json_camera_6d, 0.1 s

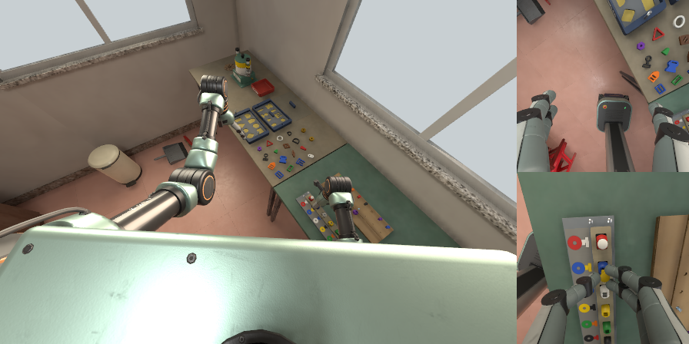R 288 153 813, 4 44 90, 85 -49 20, 6, tips 0 -12 146, 12 11 146, -12 11 147. L -137 -156 751, 0 47 88, 100 5 -2, 126, tips 0 75 145, 12 -74 147, -12 -74 147. Base. Camera 853, 0 -47 -88
{"right": {"position": [0.288, 0.153, 0.813], "rotation": [-0.526, -0.753, 0.396, 0.849, -0.489, 0.198], "gripper": 0.006, "thumb": [0.000, -0.012, 0.146], "index": [0.012, 0.011, 0.146], "middle": [-0.012, 0.011, 0.147]}, "left": {"position": [-0.137, -0.156, 0.751], "rotation": [0.051, -0.882, 0.468, 0.999, 0.045, -0.024], "gripper": 0.126, "thumb": [0.000, 0.075, 0.145], "index": [0.012, -0.074, 0.147], "middle": [-0.012, -0.074, 0.147]}, "base": [0.000, 0.000, 0.000]}

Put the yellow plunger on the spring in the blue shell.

{"right": {"position": [0.288, 0.156, 0.819], "rotation": [-0.526, -0.753, 0.396, 0.849, -0.489, 0.199], "gripper": 0.003, "thumb": [0.000, -0.010, 0.145], "index": [0.012, 0.010, 0.146], "middle": [-0.012, 0.009, 0.146]}, "left": {"position": [-0.137, -0.156, 0.751], "rotation": [0.051, -0.883, 0.467, 0.999, 0.045, -0.024], "gripper": 0.126, "thumb": [0.000, 0.075, 0.145], "index": [0.012, -0.074, 0.147], "middle": [-0.012, -0.074, 0.147]}, "base": [0.000, 0.000, 0.000]}
